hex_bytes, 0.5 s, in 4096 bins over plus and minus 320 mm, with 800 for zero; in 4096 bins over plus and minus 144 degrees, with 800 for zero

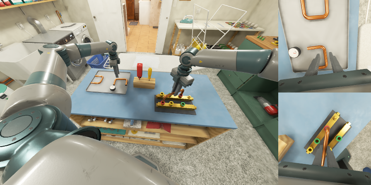R 241 483 407, 2 100 -2, 41 -2 -91, 15. L -202 553 691, 1 100 0, 3 0 100, 38. Base. Head 28 49. Camera 622, 0 76 65, 100 0 0

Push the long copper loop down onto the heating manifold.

7FE8037FE800800800FFF8008007FF8017FF7F8B3D800800800800800
